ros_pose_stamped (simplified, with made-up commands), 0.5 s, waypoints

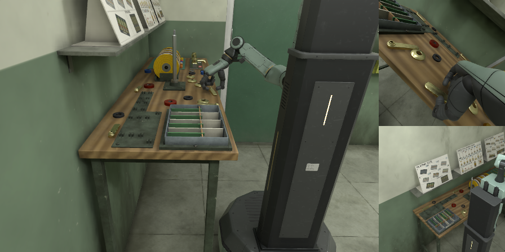R 299 348 9, -1 3 -100, -20 98 3, 20, tips 22 29 129, 23 84 131, 8 52 89, -14 49 79. Base. Camera -985 474 407, 90 -1 -43, 0 -100 2
pose: {position: {x: 0.2991, y: 0.3481, z: 0.0091}, orientation: {x: 0.103, y: -0.995, z: -0.016, w: 0.001}}
gripper: {position: 0.0199}
thumb: {thumb_x: 0.0221, thumb_y: 0.0290, thumb_z: 0.1285}
index: {index_x: 0.0225, index_y: 0.0839, index_z: 0.1305}
middle: {middle_x: 0.0082, middle_y: 0.0520, middle_z: 0.0891}
ring: {ring_x: -0.0138, ring_y: 0.0487, ring_z: 0.0794}
base: {forward: 0.0000, left: 0.0000, turn_left: 0.000}

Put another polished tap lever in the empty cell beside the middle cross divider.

pose: {position: {x: 0.2995, y: 0.3475, z: -0.0014}, orientation: {x: 0.102, y: -0.995, z: -0.016, w: 0.000}}
gripper: {position: 0.0108}
thumb: {thumb_x: 0.0224, thumb_y: 0.0341, thumb_z: 0.1286}
index: {index_x: 0.0235, index_y: 0.0741, index_z: 0.1305}
middle: {middle_x: 0.0082, middle_y: 0.0521, middle_z: 0.0888}
ring: {ring_x: -0.0138, ring_y: 0.0491, ring_z: 0.0794}
base: {forward: -0.0001, left: 0.0000, turn_left: 0.000}
